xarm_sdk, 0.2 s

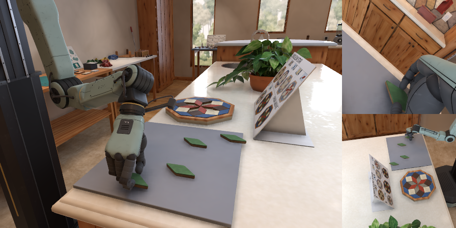R 497 -278 937, 0 0 -100, -2 -100 0, 18, tips 22 29 129, 23 81 131, 8 52 85, -13 48 75. Base. Camera 692 -722 1297, -20 91 -36, 98 20 -3
arm.set_servo_cartesian([496.5, -278.3, 937.4, 179.9, 0.2, -0.9])
arm.set_gripper_position(136)
arm.move_thumb(22.3, 29.4, 129.1)
arm.move_index(23.0, 81.3, 130.8)
arm.move_middle(7.9, 52.5, 85.2)
arm.move_ring(-13.4, 48.3, 75.3)
base.move(0.0, 0.0, 0.0)

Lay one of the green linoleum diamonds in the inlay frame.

arm.set_servo_cartesian([499.4, -263.0, 954.3, 179.9, 0.2, 3.1])
arm.set_gripper_position(26)
arm.move_thumb(22.3, 35.4, 127.1)
arm.move_index(23.8, 75.4, 128.8)
arm.move_middle(7.9, 52.5, 82.0)
arm.move_ring(-13.4, 48.3, 72.3)
